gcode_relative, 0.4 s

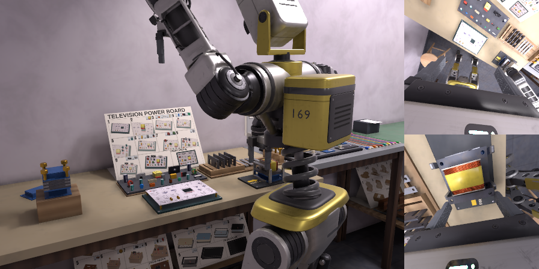R 313 -303 79, 0 0 -100, -95 31 0, 95. L 441 10 492, 0 0 -100, 0 -100 0, 110. Base. Camera -434 782 489, 68 -70 -22, -72 -70 -2

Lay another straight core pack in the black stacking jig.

T1 G91 G1 X0.1 Y-0.8 Z-22.7 A0.0 B0.0 C0.0 S85.7
